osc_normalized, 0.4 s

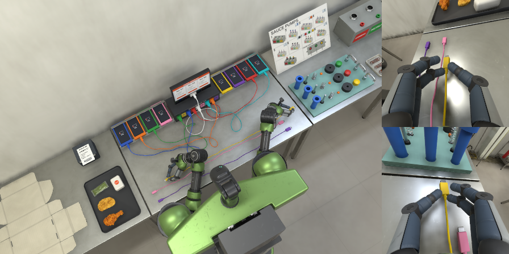R 433 -662 805, -17 -84 -52, -96 2 28, 11, tips 0 -15 146, 12 18 146, -12 9 144. L 416 157 804, -21 83 -51, 95 4 -32, 8, tips 0 13 146, 12 -18 146, -12 -7 142. Base. Camera -215 157 2608, 42 -13 -90, -47 -88 -10

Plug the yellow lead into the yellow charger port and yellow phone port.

[0.475, 0.162, 0.278, -0.002, 0.000, 0.358, 1.00, 0.000, 0.000, 0.000, 0.000, 0.000, 0.000, 0.000, 0.000, 0.000, 0.185, -0.037, 0.239, 0.018, 0.025, -0.414, 1.00, 0.000, 0.000, 0.000, 0.000, 0.000, 0.000, 0.000, 0.000, 0.000, 0.000, 0.000, 0.000]
